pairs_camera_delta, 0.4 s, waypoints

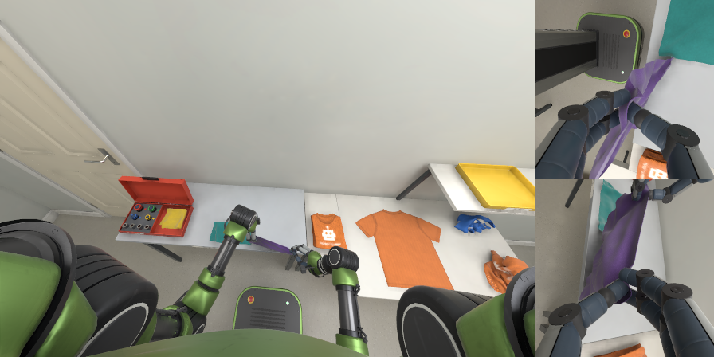R 116 318 780, -61 -10 79, -2 -99 -14, 0, tips 0 -5 144, 12 3 147, -12 2 147. L -67 274 833, 7 80 60, 7 -61 79, 0, tips 0 4 145, 12 -3 148, -12 -5 147. Base. Camera 1036, 0 -59 -81

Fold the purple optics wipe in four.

R: position x=-1 y=+6 z=-2 rotation rx=+0.5 ry=+0.0 rz=+0.0 thumb thumb_x=+0 thumb_y=+20 thumb_z=-11 index index_x=+0 index_y=-18 index_z=-10 middle middle_x=+0 middle_y=-18 middle_z=-10 | L: position x=-1 y=+3 z=-1 thumb thumb_x=+0 thumb_y=-20 thumb_z=-12 index index_x=+0 index_y=+18 index_z=-10 middle middle_x=+0 middle_y=+18 middle_z=-9 | base forward=+0 left=+0 turn_left=+0.0
